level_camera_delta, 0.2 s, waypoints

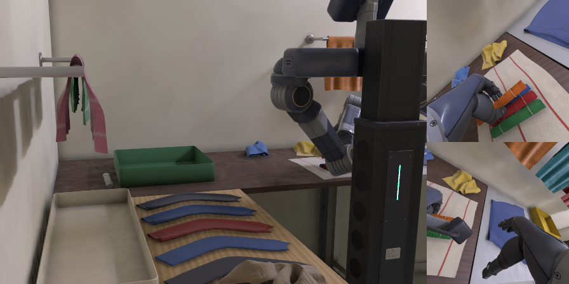R 705 295 1848, 0 100 0, 7 0 100, 96, tips 15 -12 123, 21 106 124, 4 106 125, -13 107 122, -28 104 102. L 510 406 1875, -1 100 0, 25 0 -97, 20, tips 15 -27 125, 21 -62 125, 4 -61 126, -13 -58 121, -28 -58 109. Base. Camera 468, 0 19 98, 100 0 0

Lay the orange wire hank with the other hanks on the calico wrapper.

R500500500 L500503500500501500485t499478494i499511496m501507497r501505498l500499500
